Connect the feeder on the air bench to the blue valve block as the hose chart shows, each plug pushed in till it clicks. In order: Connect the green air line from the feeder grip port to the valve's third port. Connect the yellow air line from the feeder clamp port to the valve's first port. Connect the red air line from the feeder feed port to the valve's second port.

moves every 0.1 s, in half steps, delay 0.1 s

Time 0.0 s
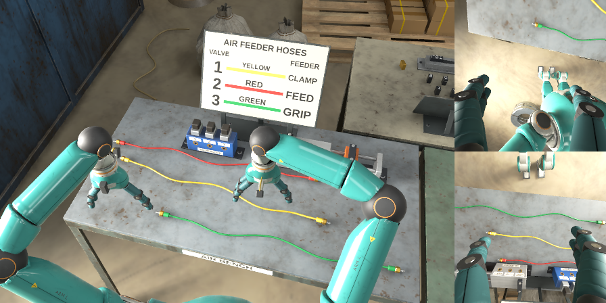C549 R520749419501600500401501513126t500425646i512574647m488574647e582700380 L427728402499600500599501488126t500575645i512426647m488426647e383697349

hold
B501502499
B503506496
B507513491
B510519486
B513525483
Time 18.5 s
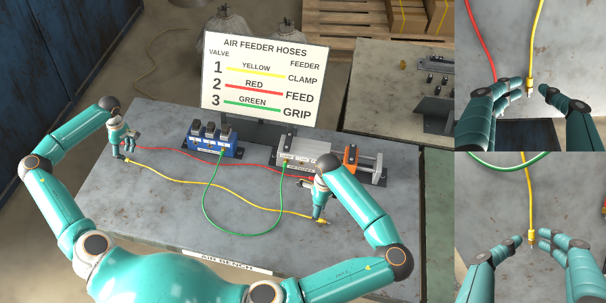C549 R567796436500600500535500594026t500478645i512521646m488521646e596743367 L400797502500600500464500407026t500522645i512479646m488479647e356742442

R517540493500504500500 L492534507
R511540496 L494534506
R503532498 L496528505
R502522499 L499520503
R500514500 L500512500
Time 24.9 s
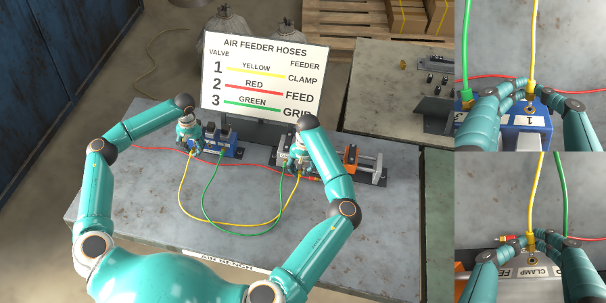C549 R557797476500600500403500526008t500488644i512512646m488514646e574750404 L461796503500600500403500526008t500513644i512489646m488487646e400747461

R502498512 L502500512
R503498514 L502500512500500500500
R504500516 L503500514
R504500516 L505500518
R505500520 L506500522
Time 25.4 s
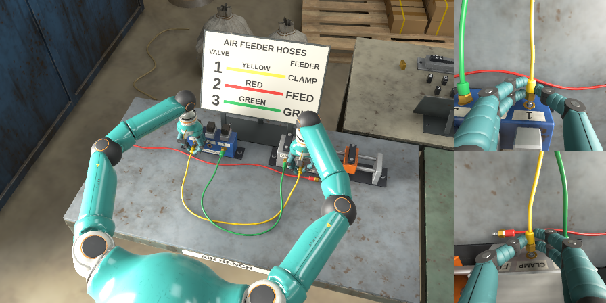C549 R557797480500600499404500526008t500488644i512512646m488514646e570749407 L462796506500600498403500526008t500513644i512489646m488487646e403748461

R508502526 L505500525
R508502526 L506502527e523490501
R507502528t500530482m500476488 L507502528e521494500
R509502527 L507502528t500470482i500525487m500526487e516494500
Le506498499
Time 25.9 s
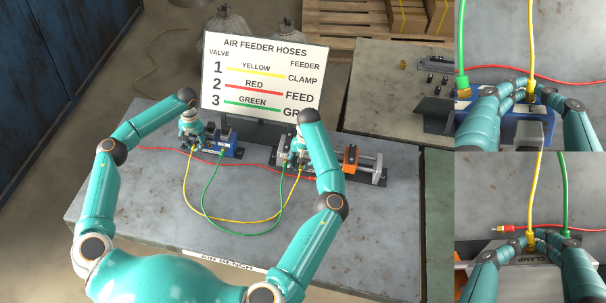C549 R558797482500600498403500526008t500488644i512512646m488513646e566749410 L463796508499600497404500526008t500513644i512489646m488488646e408747461

R503502514 L503502514
R502500503 L500502504
R500500496 L498502497
R497500490e518494483 L497502490
R497500490 L497502490
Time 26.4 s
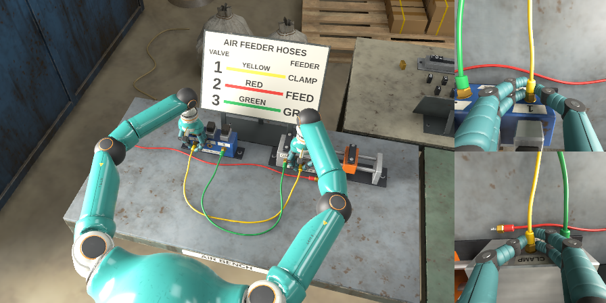C549 R558797482500600500403500526008t500488644i512512646m488514646e568749409 L463796508500600499404500526008t500513644i512488646m488487646e406747461

hold
L498500492
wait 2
R500500496t500516493i500487495m500487495 L499500494t500484493i500513495m500514495
R500500500t500499500i500499500m500499500 L499500498t500501500i500501500m500501500
R500500500t500499500i500501500m500501500 Lt500501500i500499500m500499500
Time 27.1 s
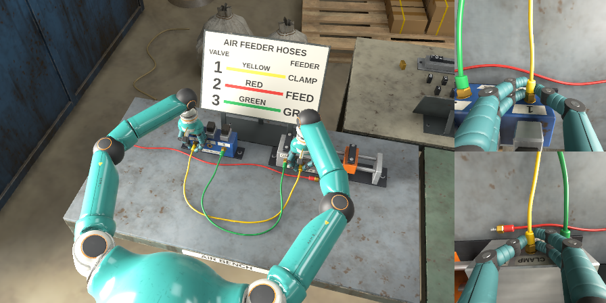C549 R558797482500600500404500526008t500487644i512512646m488514646e569749408 L463796508500600499403500526009t500513644i512488646m488487647e405747461

Rt500498500i500502500m500503500 L499502498t500502500i500498500m500498500
Rt500497500i500503500m500503500 Lt500503499i500497499m500497499
Rt500492500i500509500m500508500 L499500498t500506500i500493499m500494499
R500494496t500482500i500517499m500516500 L499494494t500506501i500493500m500494500
R498486492t500476501i500524500m500523500 L495488491t500503501m500496500
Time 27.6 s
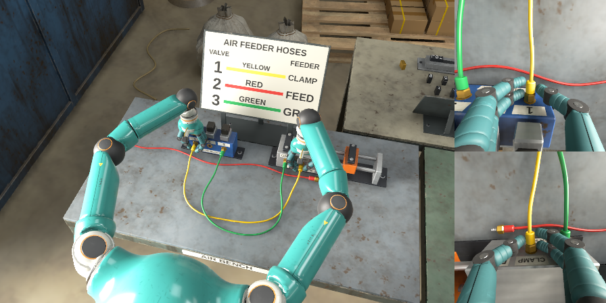C549 R558797482500600500404500526019t500482645i512517647m488518646e568749408 L462796508500600498403500526018t500518644i512484646m488483646e405747461

R499474482500504500500t500473501i500527500m500526500 L483480487500494500500t500501501i500498501
R500468472500512500500t500473500i500528500m500528500 L470474483500486500500
R501468469500528500500t500476500i500528500m500527500 L458474487500472500500t500501501
R502474471500542500500t500475500i500527499m500523500 L450478493500458500500
R503480473498550501500t500484500m500515500 L441484501498450501500
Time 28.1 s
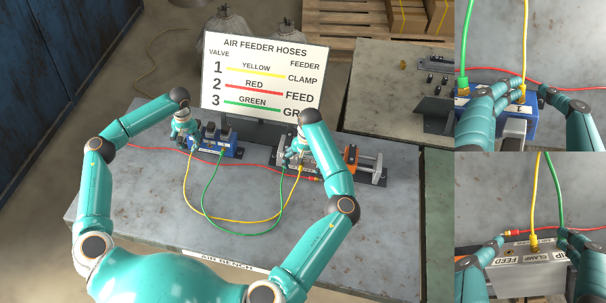C549 R558791477500600500407500536095t500444646i512556647m488556647e573746404 L456791504500600499401500514026t500522645i512479647m488479647e397745460

R505484472499552503500t500492500m500510499 L433488508498448501500
R507488471500552500500t500495499i500503500e522488474 L425490513500448500500e447488488
R508490470500550500500 L420494517500448500500e447488484
R507490471498550501500 L418498521500450500500
R509496475498552501500 L414504526501448502500
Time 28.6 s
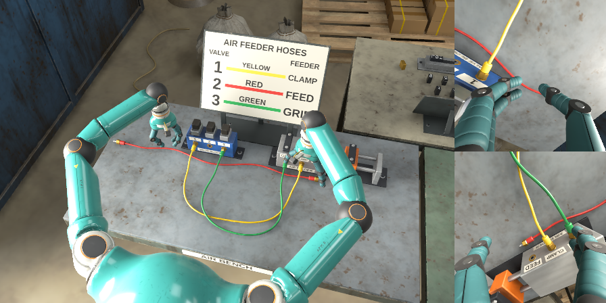C549 R559786469501600501434500575126t500425645i512574646m488573646e579743398 L438788507501600499406500467026t500522646i512479647m488479647e384742457

R510498476498550501500 L413504528501448502500
R510502476498550501500 L414506530500450500500
R509504479500550500500 L414512530500450500500
R509508483500550500500 L417514533500450500500
R511512487498550501500 L422518533501450502500e484502493
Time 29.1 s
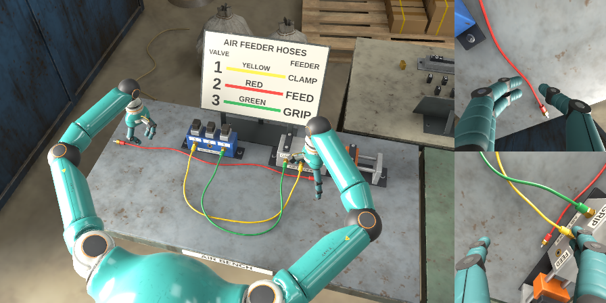C549 R562786462500600500476500597126t500424645i512574647m488573646e583744392 L414789514501600500432500427026t500522646i512479647m488479647e373743453

R508514491499550503500 L426520532501450502500e489502497
R506514494501544502500 L440518527501456502500e495504498
R506518494500536500500 L453518519501464502500e500510500
R504514500500526500500 L466512517501476502500e501502502
R503512501500516500500 L476514514500486500500e505506502
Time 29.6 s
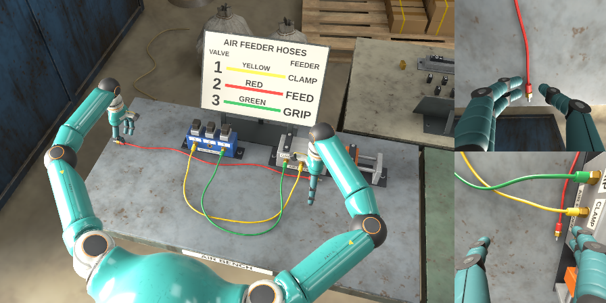C549 R564790460500600500519500598126t500424645i512574647m488573646e586745389 L396794522500600500469500405026t500522646i512479647m488479647e371745452

R503508501500508500500 L489508509
hold
R500500500
hold
hold
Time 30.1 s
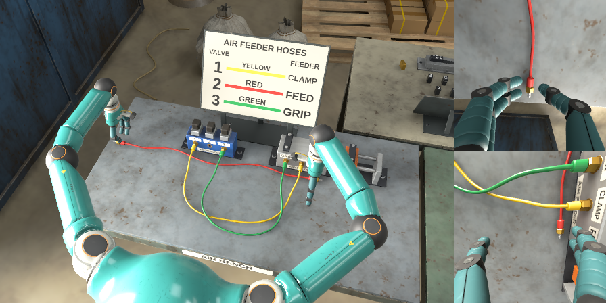C549 R564792460500600500526500596126t500424645i512574647m488573646e586746389 L393796524500600500475500403026t500522646i512479647m488479647e372745453

hold
R501510506 L497504502
R503520510 L490512503
R504530511 L489520504
R503536510 L491524505500502500500
R502540508e498510505 L495528503
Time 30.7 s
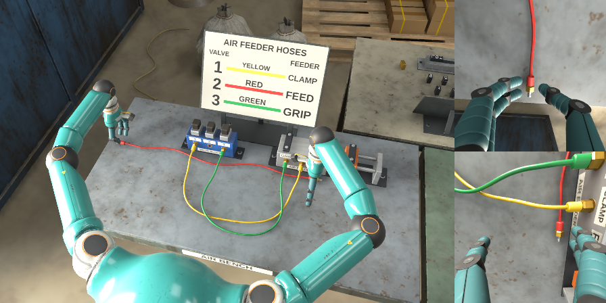C549 R565797462500600500526500597126t500424645i512574647m488573646e585747390 L391799524500600500475500403026t500522646i512479647m488479647e371746453

R503540505 L495528503
R501534502 L497524502
R500528500 L498518501
R500520500 L500514500
R500512500 L500508500
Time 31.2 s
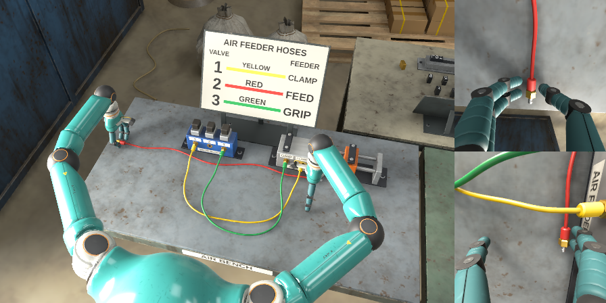C549 R565806463500600500526500597126t500424645i512574647m488574646e586751391 L390805525500600500474500403026t500522646i512479647m488479647e371749453

R498506501 L500504500
hold
hold
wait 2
Rt500509500i500491500m500491500
Rt500513500i500488500m500487500 Lt500499499i500500499
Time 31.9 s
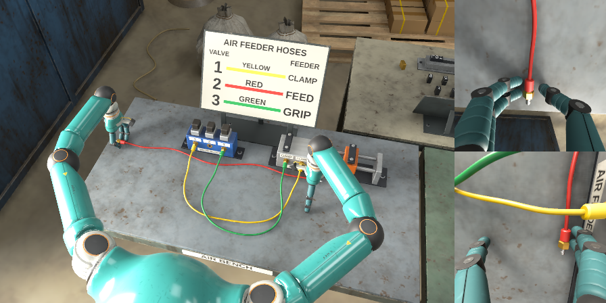C549 R565807463500600500526500597126t500424645i512574647m488574646e586752391 L390806525500600500474500403026t500522646i512479647m488479647e371750453

Rt500512500i500489500m500488500
Rt500509500i500490500m500488500
Rt500506500i500489500m500488500
Rt500506500i500489500m500488500 Lt500501501i500500501
Rt500506500i500489500m500488500
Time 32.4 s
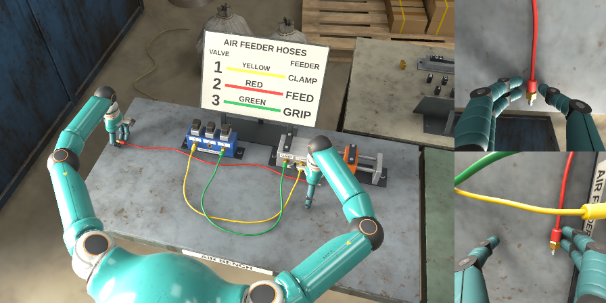C549 R565807463500600500526500597098t500441646i512557647m488555647e586752391 L390806525500600500474500403025t500521645i512479646m488479646e371750453

Rt500507500i500489500m500488500
Rt500507500i500489500m500488500
Rt500508500i500489500m500488500
Rt500509500i500489500m500488500
Rt500509500i500488500m500488500
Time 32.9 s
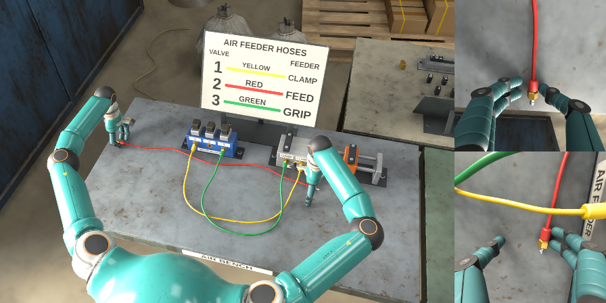C549 R565807463500600500526500597071t500451646i512540647m488537647e586752391 L390806525500600500474500403025t500521645i512479647m488479646e371750453

Rt500509500i500488500m500488500
Rt500511500i500487500m500495500 Lt500502500i500499500
Rt500512500i500494500m500495500
Rt500512500i500494500m500496500
Rt500506500i500498500m500499500
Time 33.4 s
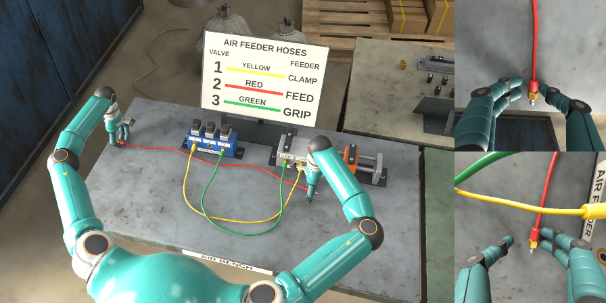C549 R565807463500600500526500597041t500466646i512524647m488524647e586752391 L390806525500600500474500403026t500522645i512479647m488479646e371750453

Rt500509497i500491497m500492498
Rt500504500i500499500m500499500 Lt500501501
Rt500508498i500494498m500495499
Rt500516494i500489496m500489496
Rt500500501i500502501m500502501
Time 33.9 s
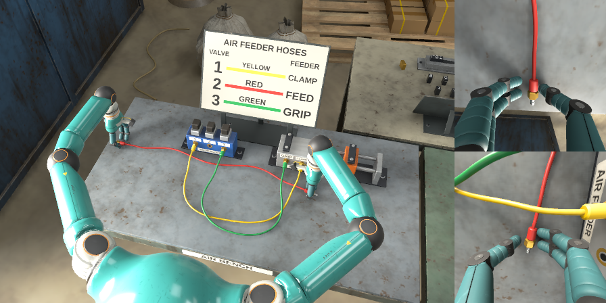C549 R565807463500600500526500597024t500477645i512519646m488519646e586752391 L390806525500600500474500403026t500522645i512479647m488479646e371750453

Ri500506502
Rt500491504i500509503m500508503
Rt500497501i500504501
R500502500i500501500m500501500
hold
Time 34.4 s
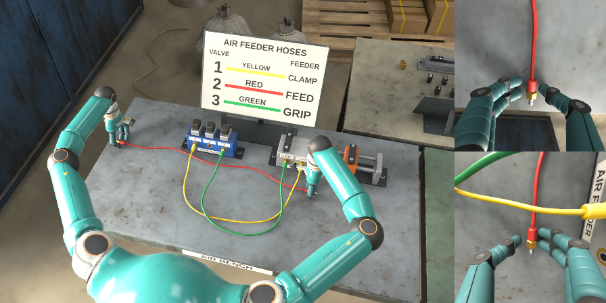C549 R565807463500600500526500597027t500477646i512522647m488521647e586752391 L390806525500600500474500403026t500522646i512479647m488479646e371750453

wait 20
R500502500
Lt500502500
hold
R501502502
Lt500501500i500501500
R500502500
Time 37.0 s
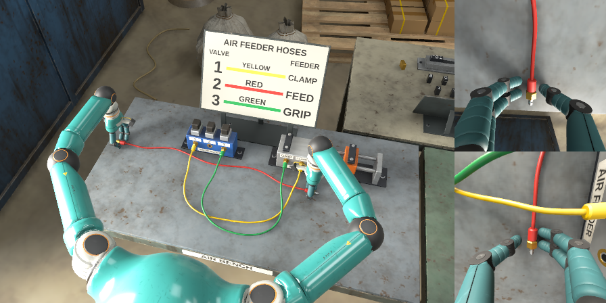C549 R565807463500600500526500597026t500478646i512521647m488521647e586752391 L390806525500600500474500403027t500523645i512479647m488479646e371750453

hold
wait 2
R497502502500512500500t500505500i500495500m500495500 L500502500500498500500t500496500i500505500m500504500
R493502504500522500500 L502502499
R492502502500516500500t500505500i500495500m500495500 Lt500496500i500505500m500505500
Rt500505500i500494500m500495500 Lt500496500i500505500m500504500
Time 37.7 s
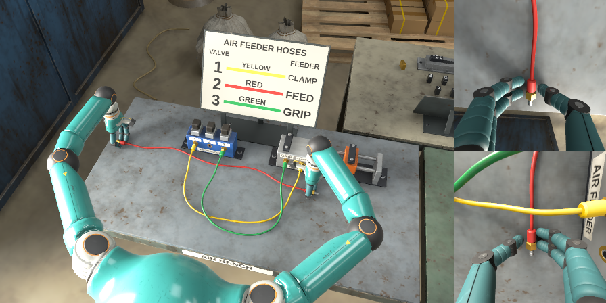C549 R564807463500600500535500594018t500482645i512517647m488517647e585752391 L391806525500600500475500403020t500520645i512483646m488482646e371750453

R498502501t500505500i500495500m500495500 Lt500496500i500505500m500504500
Rt500505500i500494500m500495500 Lt500496500i500505500m500504500
Rt500506498i500495498m500495498 Lt500496500i500505500m500504500
Rt500518491i500486493m500486493 Lt500501500i500500499m500502500
Rt500529482i500478488m500477488 Lt500488495i500509496m500509496
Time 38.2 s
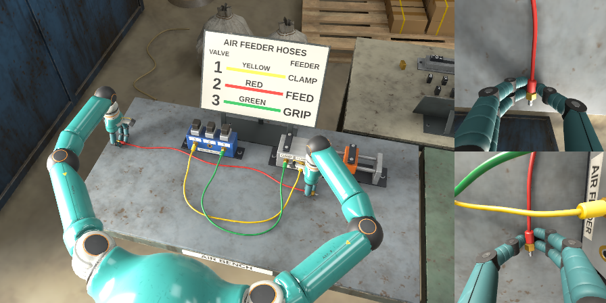C549 R564807463500600500536500593011t500485646i512513647m488514647e585752391 L391806525500600500475500403013t500517646i512488647m488487647e371750453

Rt500532480i500475487m500475487 Lt500476487i500518491m500518491
Rm500475487 Lt500467480i500525487m500524487
Rm500474487 Lt500469481m500523488
Lt500470482
hold
R500498500 L500498500
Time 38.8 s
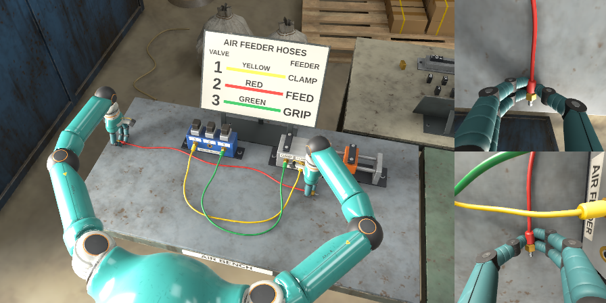C549 R564807463500600500536500593008t500487644i512512646m488513646e585752391 L391806525500600500475500403008t500514644i512489646m488488645e371750453

R504488495 L499488494
R508478491500498500500 L498474485500502500500
R509476488500486500500 L500460472500512500500
R509480488500472500500 L509452463500526500500
R508482491500462500500 L520448454500538500500
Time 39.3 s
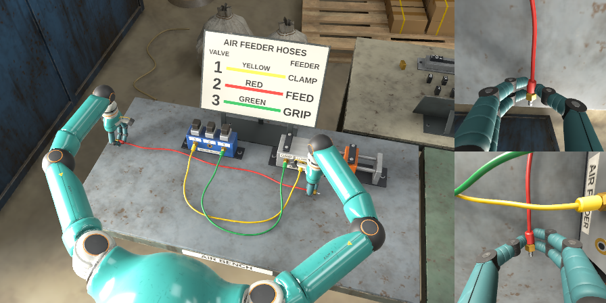C549 R565804462500600500532500595008t500487644i512512646m488513646e586750390 L391801522500600500471500404008t500514644i512489646m488488645e367748451

R508482491500456500500 L533450449500546500500e473470476
R508482491500452500500 L546454447500550500500
R508482493500452500500 L556460445497550499500
R505486497500454500500e501490497 L569470447497550499500
R504488500499454498500e499488498 L582476449499550498500
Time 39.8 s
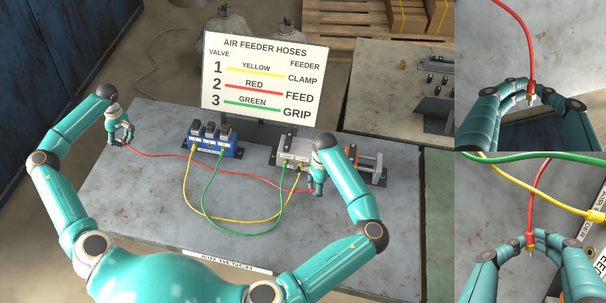C549 R568799459500600500492500600008t500487644i512512646m488513646e588749387 L400789508500600501435500424008t500514644i512489646m488488645e361741445

R504490500500452500500 L588482453499550498500
R504492503500452500500 L595486456500550500500
R503494505500454500500 L600494462498550501500e545496527
R501496506500454500500 L603498467497548499500
R500496509500452500500 L606502472499548498500
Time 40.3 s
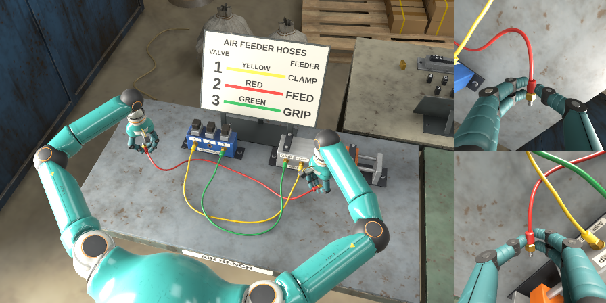C549 R569796460500600500450500586008t500487644i512512646m488513646e587747388 L424784495499600500407500463008t500514644i512489646m488488645e368740449

R501498511500452500500 L606506477499548498500
R502498515502454499500 L604508485499550498500
R502500515502454499500 L601514491502548499500e580504528
R501502518500454500500 L597520501502544499500
R500502521500454500500 L593524507499538498500
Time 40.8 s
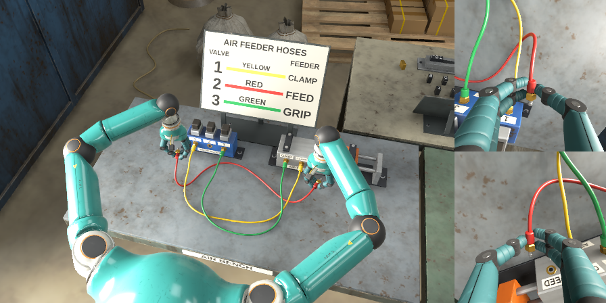C549 R569796463500600500417500556008t500487644i512512646m488513646e585748390 L453786490500600500400500508008t500514644i512489646m488488645e387742458

R500500521502458499500e488494516 L582528518499522498500
R501502518502466499500 L566532527
R502504524500482500500 L545530527
R503506530500494500500 L525526525
R504504523 L511516519
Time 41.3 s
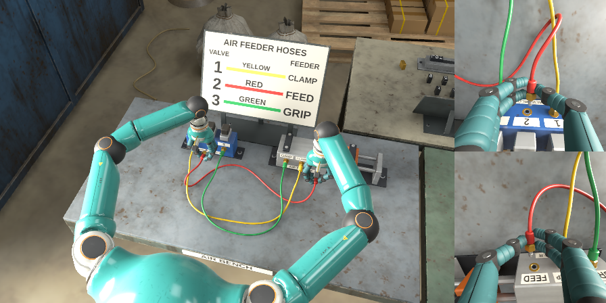C549 R569797469500600500404500526008t500487644i512512646m488513646e582748395 L473793495500600499403500526008t500514644i512490646m488488645e407746461

R502500512 L505508509
L502502503
L500502500503500501500
hold
hold
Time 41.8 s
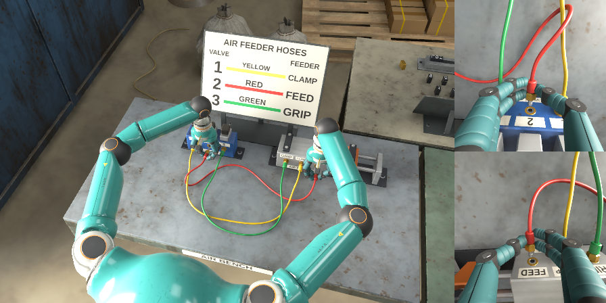C549 R570797472500600500403500526008t500487644i512512646m488513646e580749398 L475796498500600500403500526008t500514644i512490646m488488645e410747461

hold
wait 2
R500502504502500499500 L500498504
R499502510503498498500 L500498509502498499500
R500502512504498500500 L503498510
R501502511 L503500510502500499500
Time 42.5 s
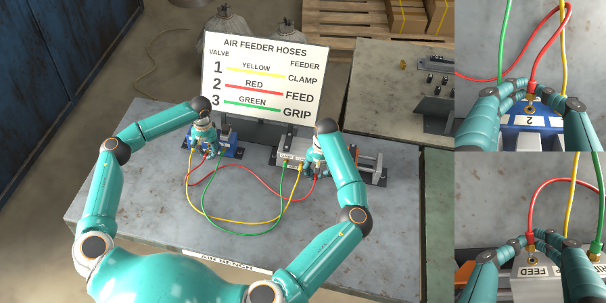C549 R570797473501600502403500526008t500487644i512512646m488513646e579749398 L474796499500600501403500526008t500514644i512490646m488488645e410747461

R503502510502500499500 L502500512
R502500512 L503500514
R504498516 L504500516
R505500518 L504500516
R505500520 L505500520
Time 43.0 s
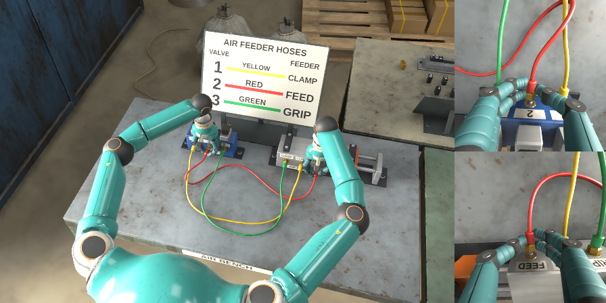C549 R570797476501600503403500525008t500487644i512512646m488513646e577749400 L475796502501600501403500526008t500514644i512490646m488488646e413747461

R507502524 L506500527
R508502526 L506500527
R507500528 L507500528
R506502527 L507500528
hold
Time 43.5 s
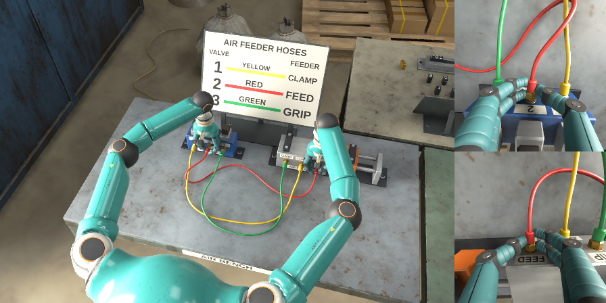C549 R571797479501600502403500525008t500487644i512512646m488513646e573749404 L476795504500600500403500526008t500514644i512490646m488488645e417748461

R503502514 L503500514
R500502504 L500500504
R498502497 L498500497
R497502490 L497500490
R497502490 L497500490e488492500
